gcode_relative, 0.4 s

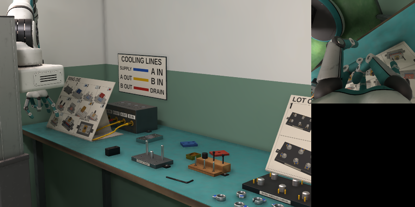R 440 414 103, 0 0 -100, 98 -20 0, 132, tips 0 -33 146, -22 7 85, 52 84 142, -53 73 147, 14 6 110. Base. Camera -890 -1300 531, 79 59 -18, 60 -80 -1

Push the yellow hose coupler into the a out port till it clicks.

G91 G1 X-16.5 Y3.2 Z60.4 A0.0 B0.0 C0.0 S131.8
